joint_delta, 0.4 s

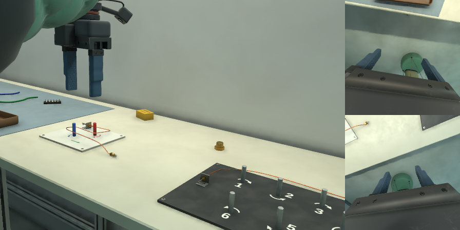R joints 101 42 -89 92 -82 98 -129, 842 -222 224, 0 0 -100, -2 -100 0, 67. L joints 108 68 -94 116 101 -98 49, 658 384 221, 0 0 -100, 0 -100 0, 110. Torso joints 578. Camera 464 -760 346, 74 62 -26, 65 -76 5

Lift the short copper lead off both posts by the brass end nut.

R484428491404484481672483 L500501500501500500500500
